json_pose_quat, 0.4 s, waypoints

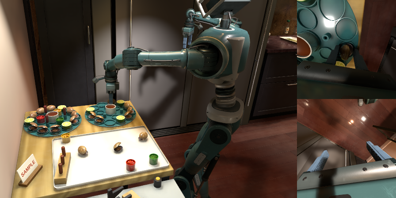R 324 -451 258, 0 0 -100, 0 100 0, 110. L 554 178 28, 0 1 -100, 50 -87 -1, 41. Base. Camera -159 1307 671, 36 -83 -42, -91 -41 4
{"right": {"position": [0.324, -0.451, 0.258], "rotation": [0.000, 0.000, 1.000, 0.000], "gripper": 0.110}, "left": {"position": [0.554, 0.178, 0.028], "rotation": [0.005, -0.966, -0.258, -0.001], "gripper": 0.041}, "base": [0.000, 0.000, 0.000]}

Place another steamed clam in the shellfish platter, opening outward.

{"left": {"position": [0.554, 0.177, 0.037], "rotation": [0.005, -0.966, -0.257, -0.002], "gripper": 0.046}}
